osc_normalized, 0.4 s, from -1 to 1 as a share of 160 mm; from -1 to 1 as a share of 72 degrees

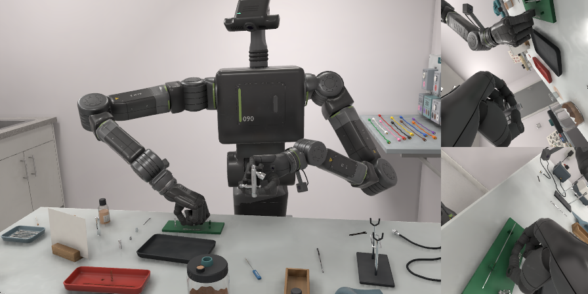R 329 -207 9, 0 6 -100, 6 100 6, 0, tips 18 39 106, 19 52 107, 7 44 69, -10 41 62, -21 40 56. L 445 -46 152, 91 -33 -24, 34 94 0, 0, tips 18 -35 106, 19 -54 108, 7 -45 63, -10 -43 56, -22 -42 51. Base. Camera 1378 -68 502, -97 -5 -24, -4 100 -4

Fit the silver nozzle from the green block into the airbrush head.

[0.037, 0.014, 0.011, 0.001, -0.002, 0.184, 0.99, 0.000, 0.000, 0.000, 0.000, 0.000, 0.000, 0.000, 0.000, 0.000, 0.000, 0.000, 0.000, 0.000, 0.000, 0.000, 0.000, 0.000, 0.000, 0.000, 0.000, 0.000, 1.00, 0.000, 0.000, 0.000, 0.000, 0.000, 0.000, 0.000, 0.000, 0.000, 0.000, 0.000, 0.000, 0.000, 0.000, 0.000, 0.000, 0.000, 0.000]
